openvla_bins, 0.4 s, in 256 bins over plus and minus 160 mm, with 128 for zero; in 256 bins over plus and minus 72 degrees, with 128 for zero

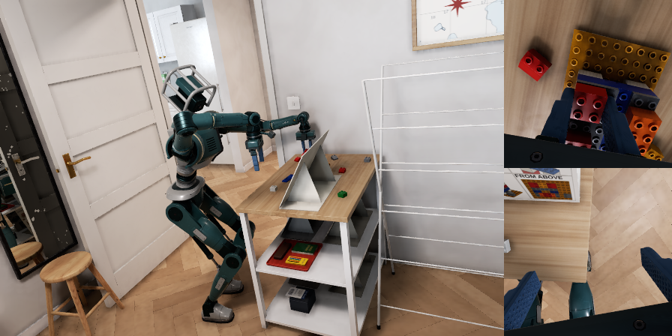R 33 -20 1671, 17 93 33, -20 36 -91, 110. L 343 -110 2277, 17 93 33, 91 -2 -42, 30. Base. Camera 1531, -17 -93 -33

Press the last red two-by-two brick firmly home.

128 128 128 128 128 128 255 129 136 131 128 128 128 1 128 128 128
